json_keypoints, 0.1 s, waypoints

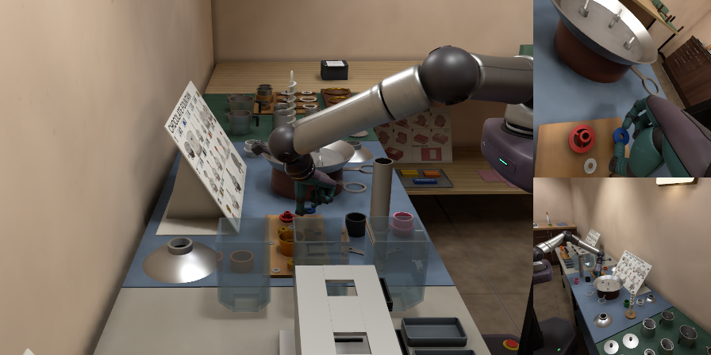R 550 -15 35, 0 0 -100, -64 -77 0, 12, tips 17 27 107, 18 65 108, 6 45 64, -10 41 58, -22 41 52. Base. Camera 658 1208 642, 0 -92 -39, -100 1 -1
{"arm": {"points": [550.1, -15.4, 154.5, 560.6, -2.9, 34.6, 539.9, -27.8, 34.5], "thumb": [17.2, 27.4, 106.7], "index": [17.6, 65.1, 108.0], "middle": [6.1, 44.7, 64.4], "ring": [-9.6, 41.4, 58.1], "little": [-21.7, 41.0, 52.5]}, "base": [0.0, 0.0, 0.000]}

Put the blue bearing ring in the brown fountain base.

{"arm": {"points": [549.6, -54.3, 231.6, 555.9, -46.7, 111.6, 543.1, -62.0, 111.7], "thumb": [17.2, 29.7, 105.2], "index": [18.0, 61.4, 106.7], "middle": [6.1, 44.8, 64.5], "ring": [-9.6, 41.5, 58.0], "little": [-21.3, 40.4, 52.7]}, "base": [0.6, 0.7, -0.001]}
